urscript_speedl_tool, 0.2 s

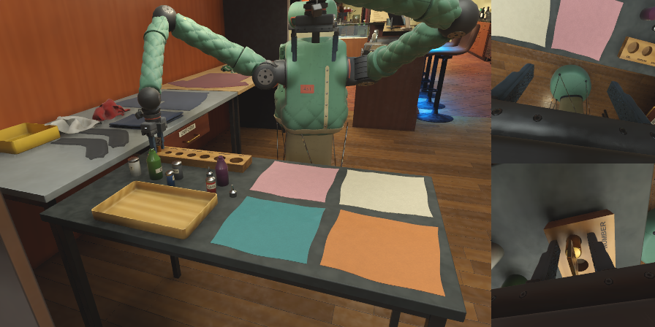R -387 477 1266, 0 100 0, 36 0 93, 42. L 206 122 1062, 0 100 0, -93 0 37, 110. Base. Camera 525, -2 41 91, 100 5 0

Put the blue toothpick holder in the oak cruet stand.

speedl(in_tool([0.000, 0.001, -0.022, 0.00, 0.00, 0.00]), a=5) # right
rq_move(158) # right
speedl(in_tool([0.000, 0.000, 0.000, 0.00, 0.00, 0.00]), a=5) # left
rq_move(0) # left
set_base([0.000, 0.000, 0.00])
